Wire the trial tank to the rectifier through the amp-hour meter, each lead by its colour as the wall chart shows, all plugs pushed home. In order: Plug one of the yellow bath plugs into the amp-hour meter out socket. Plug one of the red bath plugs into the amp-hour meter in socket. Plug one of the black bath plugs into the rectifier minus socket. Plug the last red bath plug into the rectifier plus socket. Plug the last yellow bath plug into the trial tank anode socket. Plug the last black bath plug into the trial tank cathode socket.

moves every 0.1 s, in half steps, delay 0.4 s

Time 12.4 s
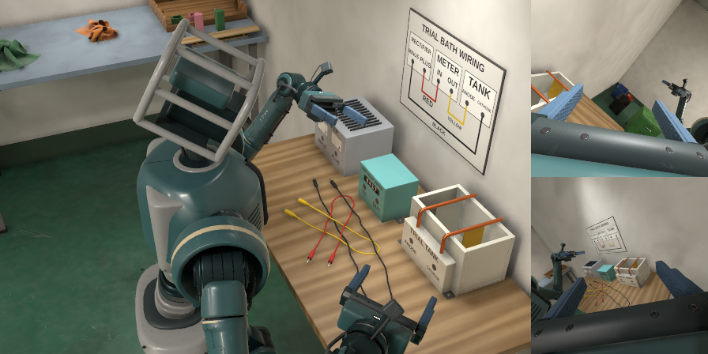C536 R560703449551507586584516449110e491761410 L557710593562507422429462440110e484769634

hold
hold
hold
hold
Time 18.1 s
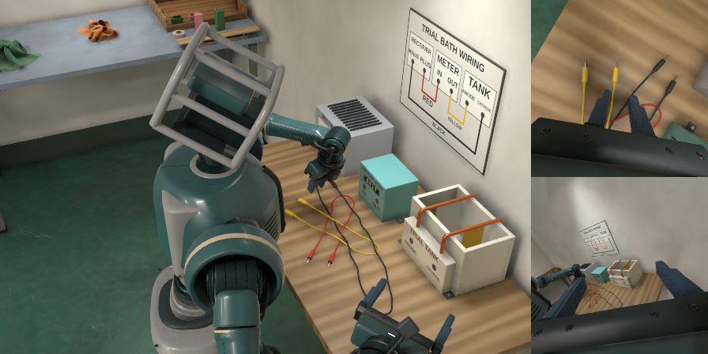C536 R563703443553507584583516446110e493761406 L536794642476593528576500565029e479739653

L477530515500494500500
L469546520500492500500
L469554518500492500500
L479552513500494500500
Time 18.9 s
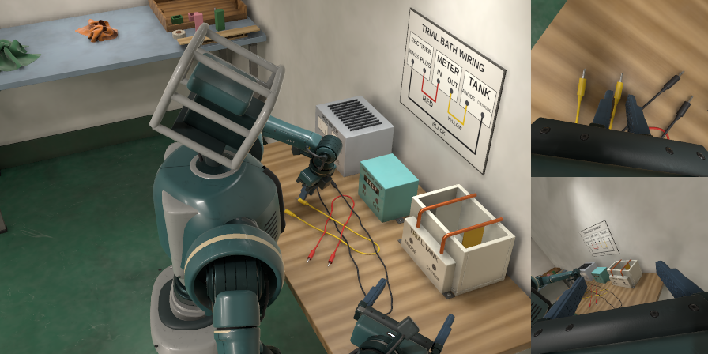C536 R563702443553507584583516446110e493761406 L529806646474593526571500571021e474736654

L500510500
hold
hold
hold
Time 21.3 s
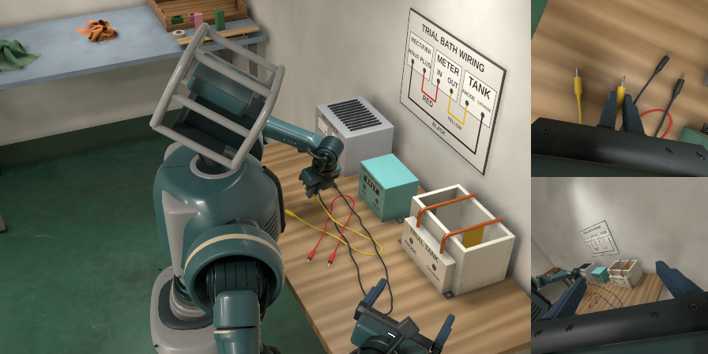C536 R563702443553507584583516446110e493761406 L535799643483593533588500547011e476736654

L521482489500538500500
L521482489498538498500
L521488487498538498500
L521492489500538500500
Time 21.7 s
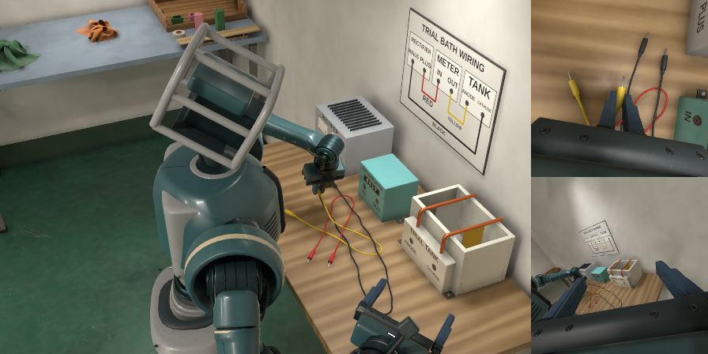C536 R563702443553507584583516446110e493761406 L540795641493593537598500520011e478734655

L525496486500538500500
L527500486500538500500
L525502484500538500500
L525500486500538498500
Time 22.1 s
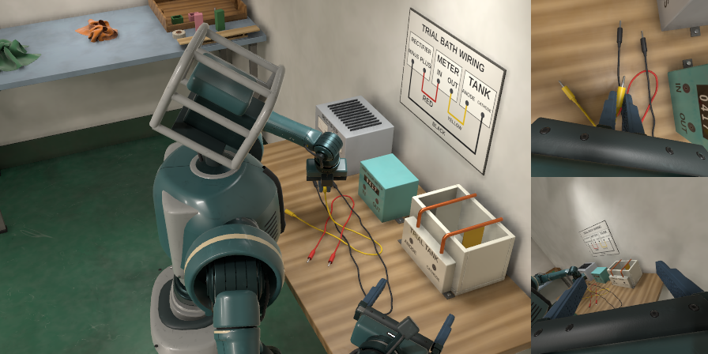C536 R563702443553507584583516446110e493761406 L544792638504593537600499491011e478732655

L525500486500538498500
L525500486500538500500
L525500484500540500500
L525500486500538500500
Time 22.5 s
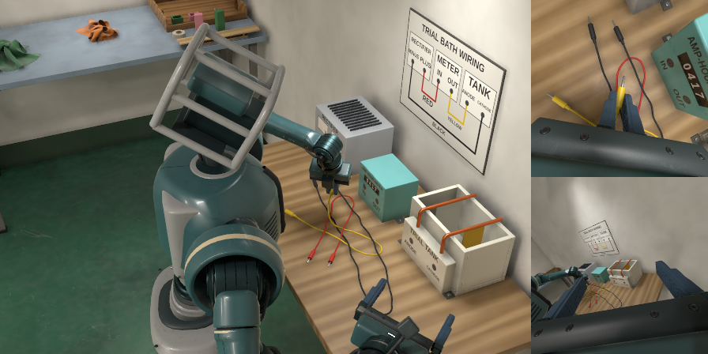C536 R563702443553507584583516446110e493761406 L550792635515593534593499462011e478733655

L525502486500538500500
L525502484500538498500
L527502484500538498500
L531504484500538500500
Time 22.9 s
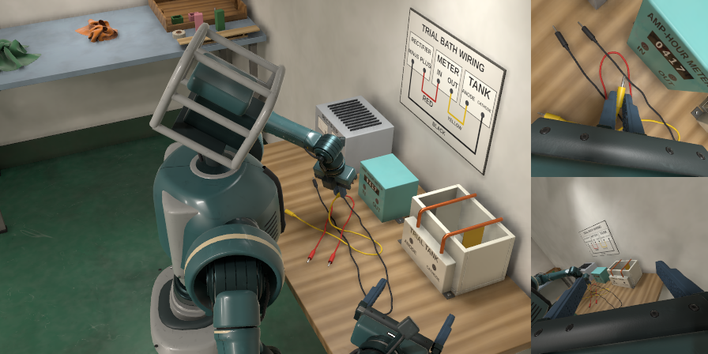C536 R563702443553507584583516446110e493761406 L556792632524593529577500437011e479733655

L537514482500538500500
L541522479500536500500
L537520482500530500500
L529516484500522500500
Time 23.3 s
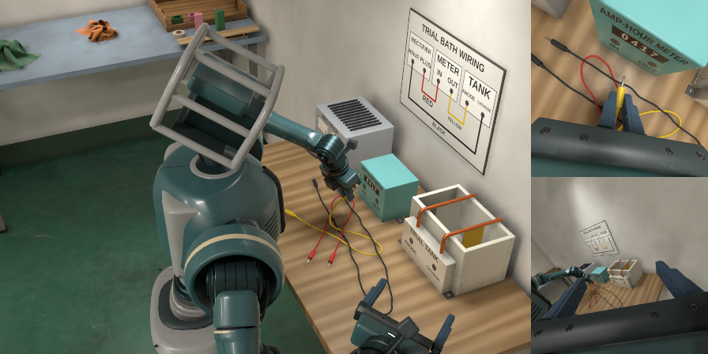C536 R563702443553507584583516446110e493761406 L562793628532592521556500417011e480734655

L515510491
L504502498500502498500
hold
hold
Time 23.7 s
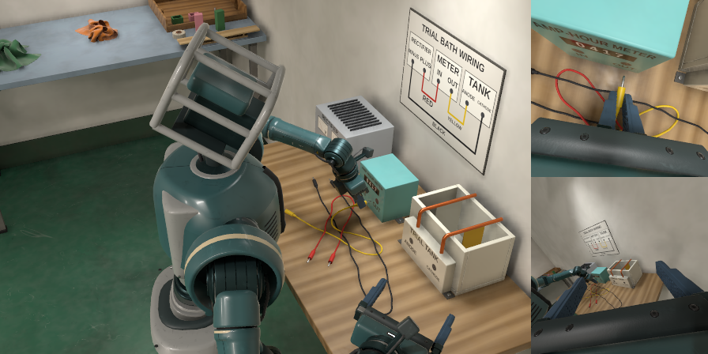C536 R563702443553507584583516446110e493761406 L569797624535593513535500406011e484740652

hold
hold
hold
L501502510500498502500
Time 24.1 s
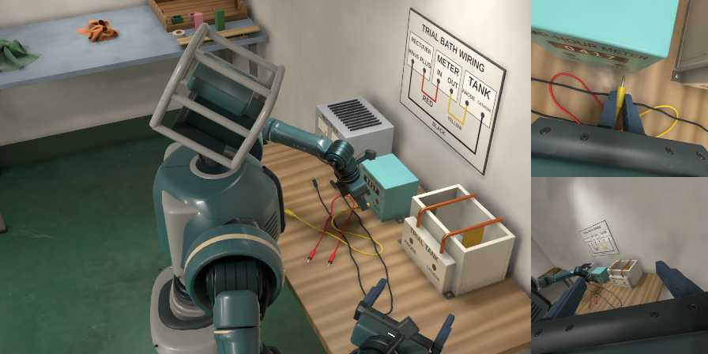C536 R563702443553507584583516446110e493761406 L570797624536592513534500406011e484741652

L499502518
L503502514
L506502506
L510502503
L510502503
L508502503
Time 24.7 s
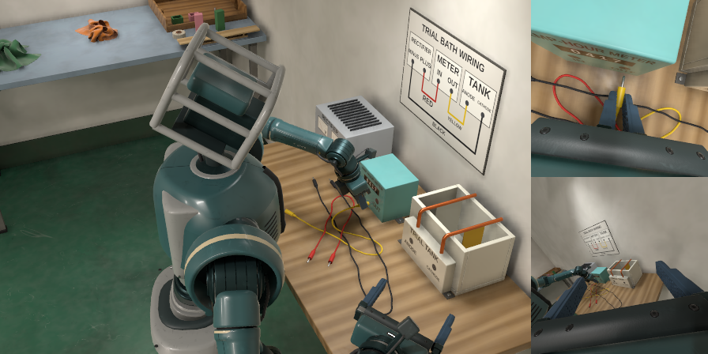C536 R563702443553507584583516446110e493761406 L570798627535593513535500406011e484740652

L508502503
L510502503
L510502501
hold
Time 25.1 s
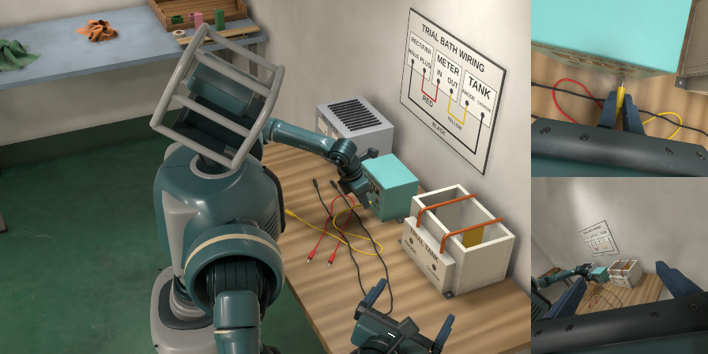C536 R563702443553507584583516446110e493761406 L572798627535593513535500406011e485741652

hold
L502500500
L498498498500500498500
L498498498
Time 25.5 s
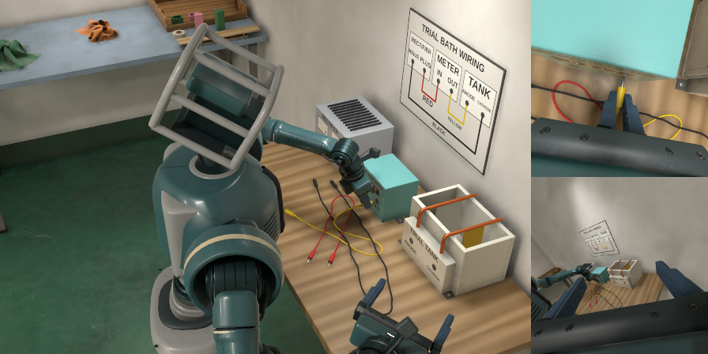C536 R563702443553507584583516446110e493761406 L573798628535593514536500407011e486742651

L502498500
L506500504
L508500503
L506500502
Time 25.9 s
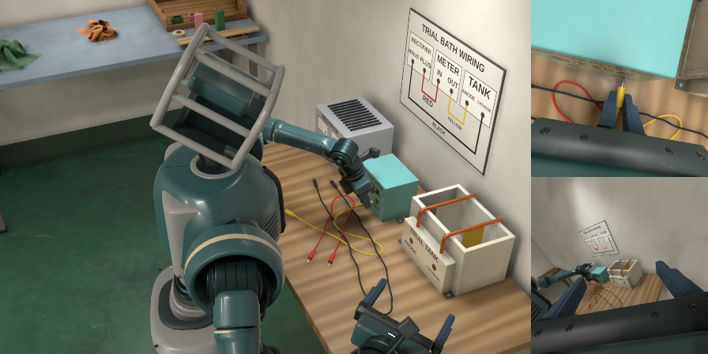C536 R563703443553507584583516446110e493761406 L573798627535593514535500407011e485742651

hold
hold
L508500501500500498500
L514502505502500496500
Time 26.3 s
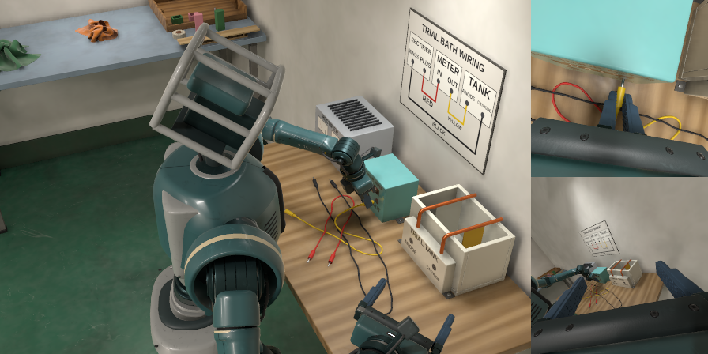C536 R563702443553507584583516446110e493761406 L574798628535593514536500407011e486742651

L518502507
L518500507
L520500507
L522502507500500496500
L520500507
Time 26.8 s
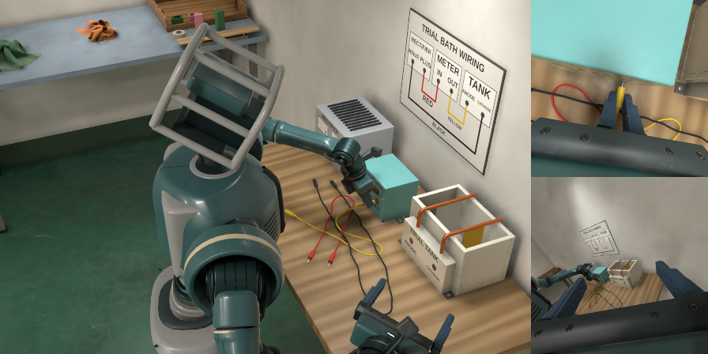C536 R563702443553507584583516446110e493761406 L575798629536592514536500407011e487743651

L514500503
L506500502
L498500498
L496500496
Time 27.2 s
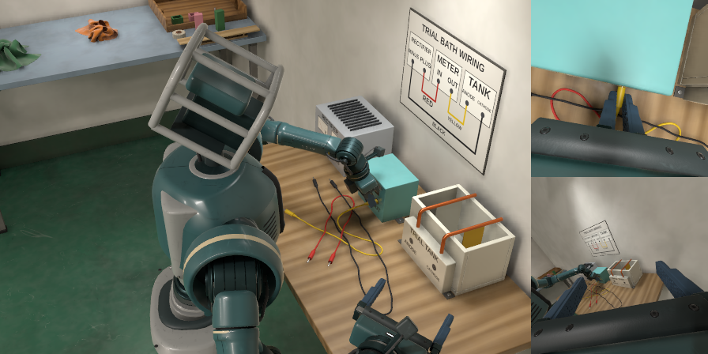C536 R563702443553507584583516446110e493761406 L577798629536592514536500407011e488744650

hold
L498498496
hold
L498498496500502500515
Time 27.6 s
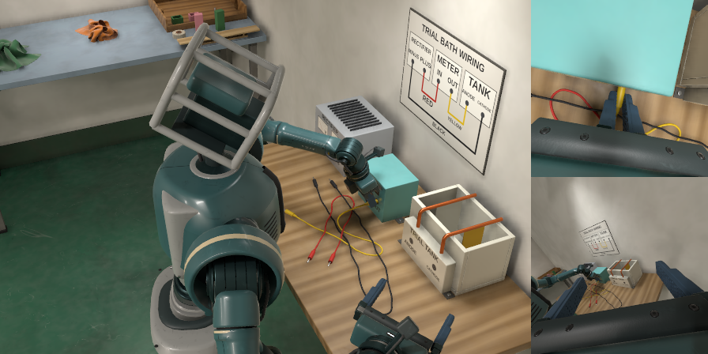C536 R564703443553507584583516446110e493761406 L577799629537592514536500407011e487744650

L498498496500502500510
hold
hold
L498500500500500500509
L490486497500504500500
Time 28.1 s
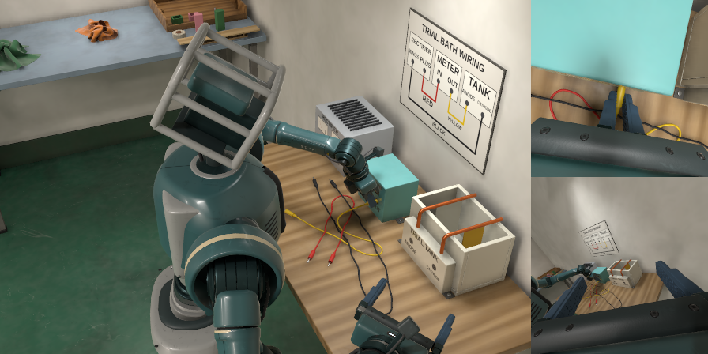C536 R563702443553507584583516446110e493761406 L577798629537592514536500407015e487744650

L482472493500510500500
L477468487500520500500
L475472482500526502500
L477482479500532502500
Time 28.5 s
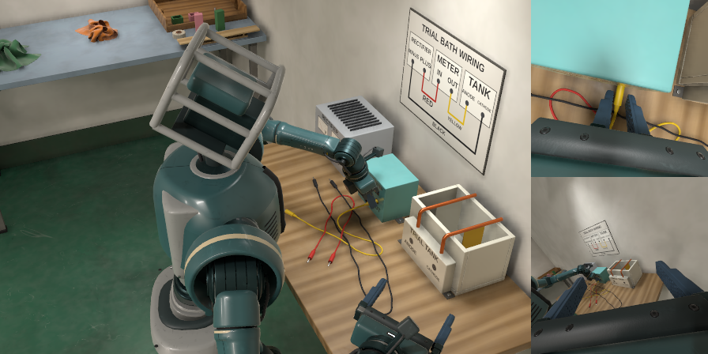C536 R563702443553507584583516446110e493761406 L576798628537592514535500406027e486742651

L481492479500536500500
L483496479500536500500
L483498477500536500500
L483500477498536500500
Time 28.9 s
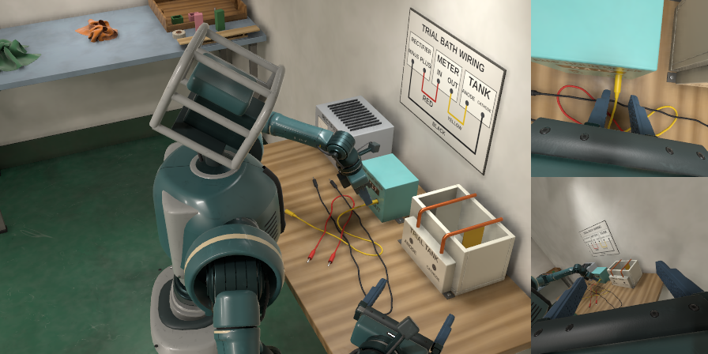C536 R563702443553507584583516446110e493761406 L571791625539592508519501402030e482734654

L483498477498538500500
L485498479500536500500
L485498477500536502500
L485500479500538502500
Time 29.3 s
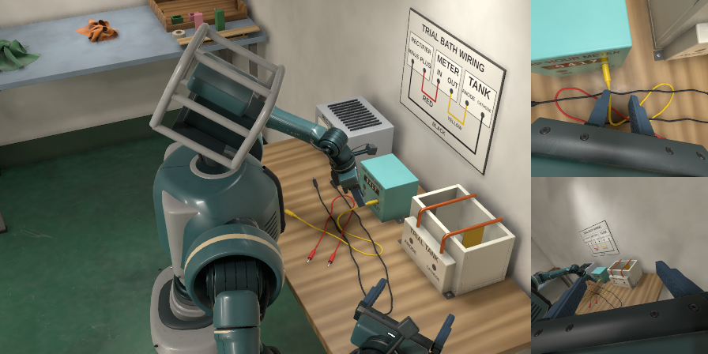C536 R563702443553507584583516446110e493761406 L567791620540592497492501400030e479728656

L487500479500538500500
L487502479500536500500
L487504479500536500500
L489504481500536500500
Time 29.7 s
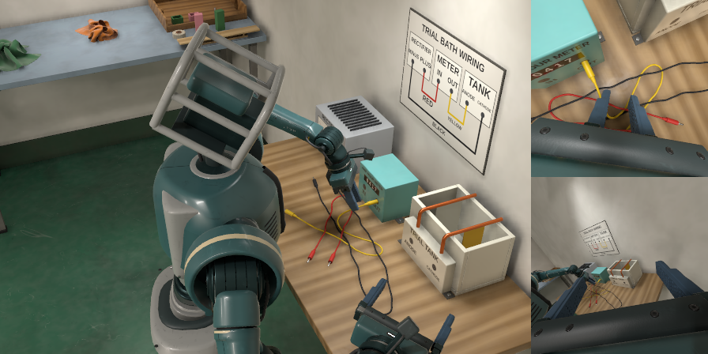C536 R563702443553507584583516446110e493761406 L563790615537592486464500407030e478725657

L491502481500536500500
L489502481500536500500
L489504479500538500500
L489504479500538500500
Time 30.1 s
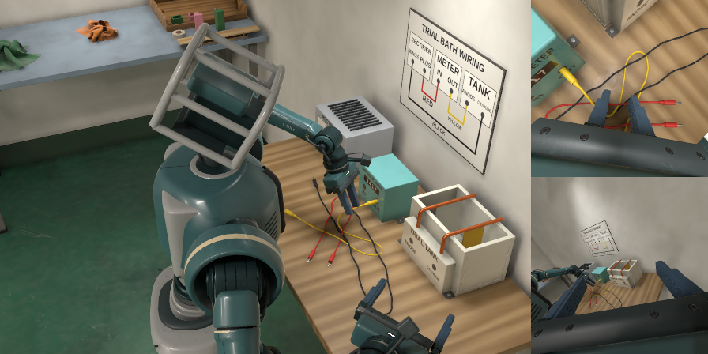C536 R563702443553507584583516446110e493761406 L560791611532592477439501420030e478724657

L489504479500536500500
L489504479500536502500
L489504481500536502500
L489502481500536500500
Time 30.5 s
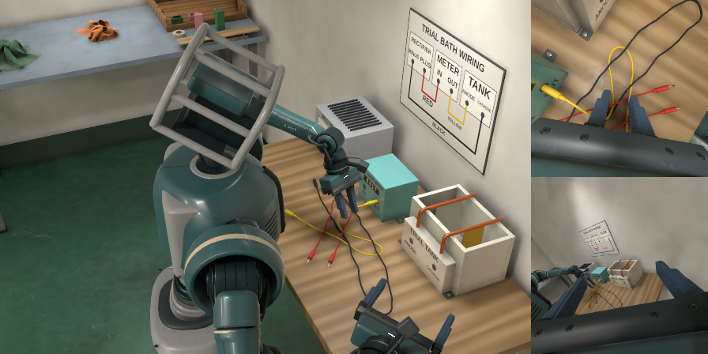C536 R563702443553507584583516446110e493761406 L558792606524592469420501441030e479727656

L489502481500538500500
L489504479500536500500
L489504479500536500500
L489504479500538500500
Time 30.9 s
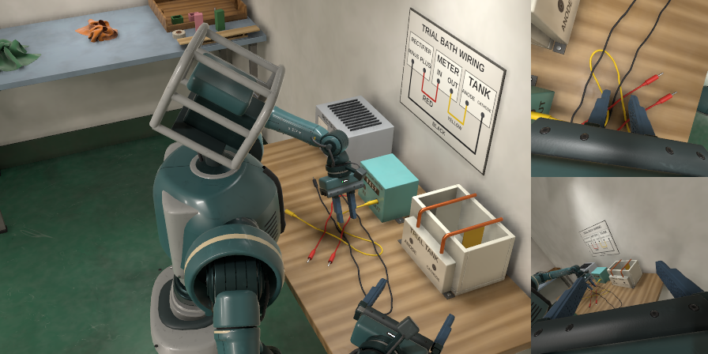C536 R563702443553507584583516446110e493761406 L555792602514592464406501465030e481732655

L489502479500536500500
L489502481500536502500
L489502481502536502500
L489504479500536500500
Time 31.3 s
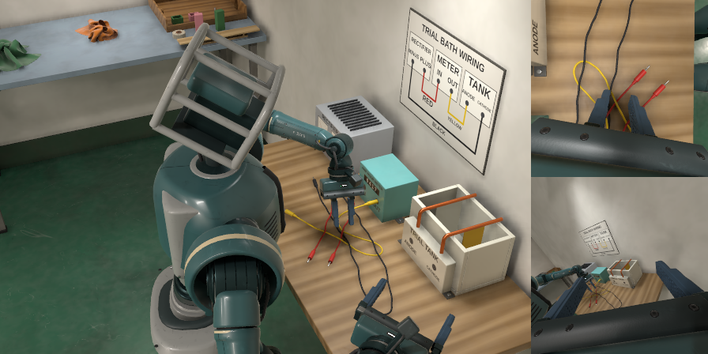C536 R563702443553507584583516446110e493761406 L553793597504592462400501493030e485737653

L491504481500534500500
L491502485500528500500
L493502488500520500500
L498500494500510500500
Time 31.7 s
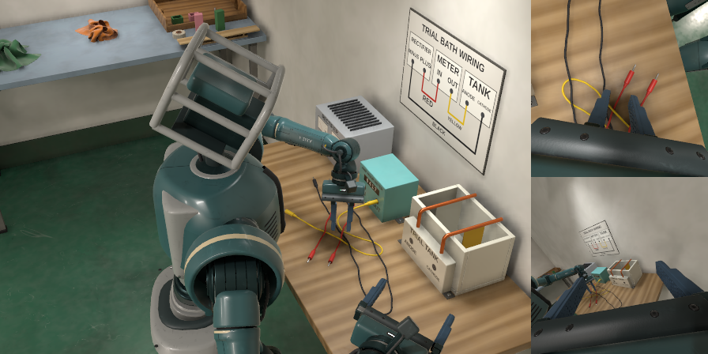C536 R563702443553507584583516446110e493761406 L550794593492593463402500521030e490742651

L500500498
L500500500500500500500
hold
L498504498500500500492
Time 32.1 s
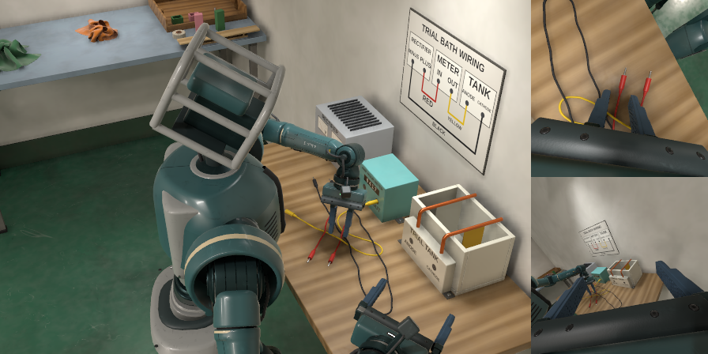C536 R563702443553507584583516446110e493761406 L548794590486593465408500539030e493744649

L496516494
L491532489
L487548483
L485558479500498500500
L487552483
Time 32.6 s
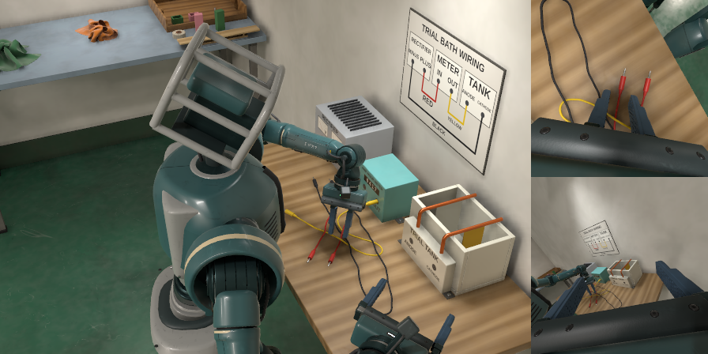C536 R563702443553507584583516446110e493761406 L548795590486593465408500539024e493745649

L491538491
L496526494
L500518496
hold
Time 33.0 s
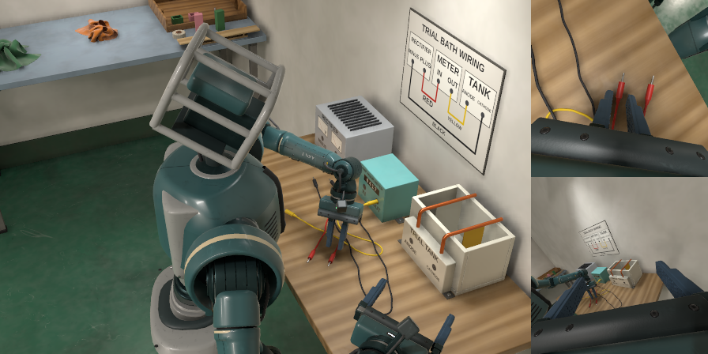C536 R563702443553507584583516446110e493761406 L545806586485593465408500538022e491749647

hold
L500502502500500500478
hold
hold
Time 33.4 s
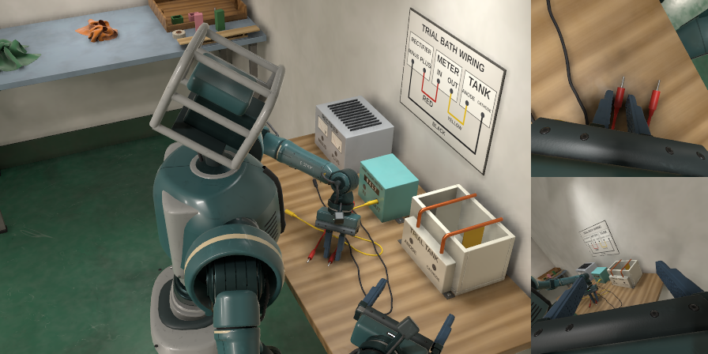C536 R563702443553507584583516446110e493761406 L545811585486593465408500538021e491751646

hold
hold
hold
hold
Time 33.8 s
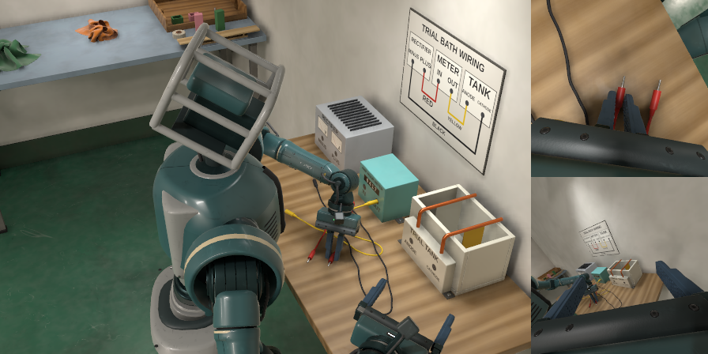C536 R563702443553507584583516446110e493761406 L545811585486593465408500538011e491750646

hold
L500490504500498500500
L501478508500494500500
L503464510500490500500
L505454514500488500500
L507446518500482500500
L507440520500478500500
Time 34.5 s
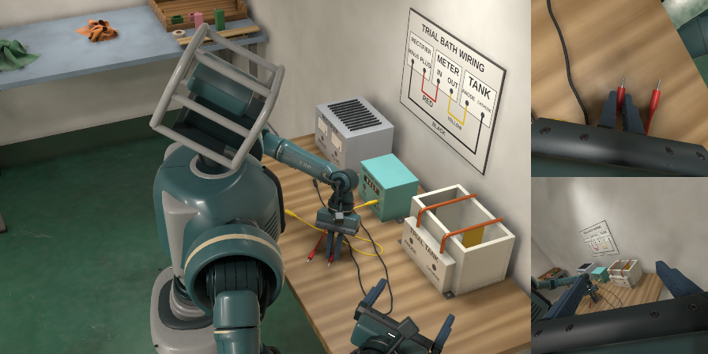C536 R563703443553507584583516446110e493761406 L545809586486593465407500537011e491749647

L505440520500472500500
L505440520500470500500
L505442520500466500500
L505444522500464500500
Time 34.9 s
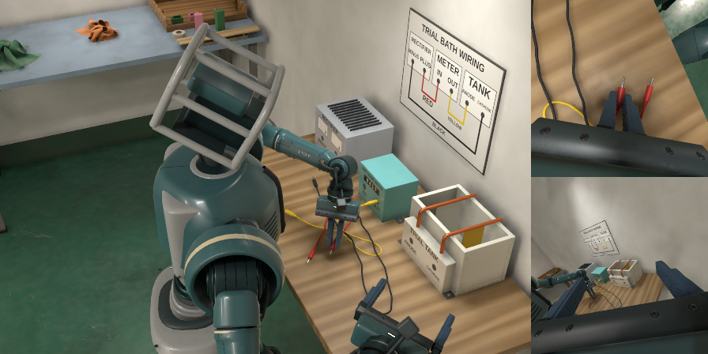C536 R563702443553507584583516446110e493761406 L546799589491593464403501526011e488742651

L505444522500462502500
L505444520498462500500
L505444520500464500500
L505446522500464500500
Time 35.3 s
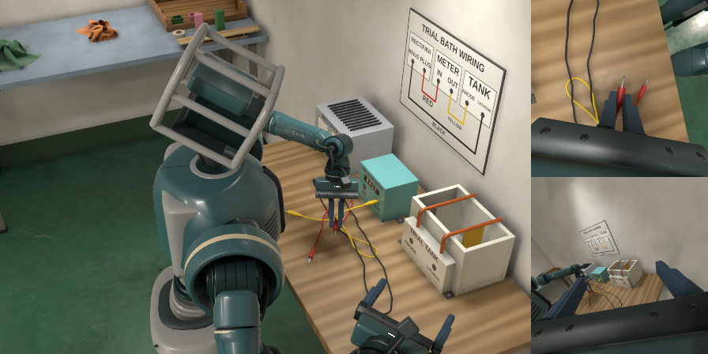C536 R563702443553507584583516446110e493761406 L547786593500593463400501502011e483732655

L507450522500462500500
L508458526500462500500
L508468530500462500500
L508480536500462500500
